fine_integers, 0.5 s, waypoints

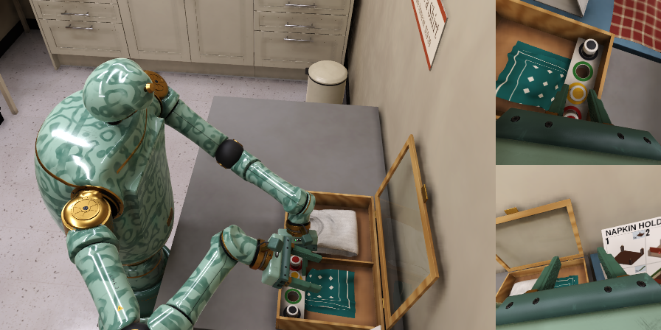R 577 -246 322, 93 -1 -36, -1 -100 1, 69. L 540 -97 78, 3 -53 -85, -100 -7 1, 36. Base. Camera 501 -816 1261, -9 69 -72, 99 12 -1
57703,-24593,32210,25834,-27,17711,6949,54006,-9720,7849,19802,-18398,5608,3604,0,0,0

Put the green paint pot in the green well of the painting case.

57675,-24568,32226,25832,-25,17707,6949,52104,-6585,12614,19406,-18693,5441,3904,7,5,-1
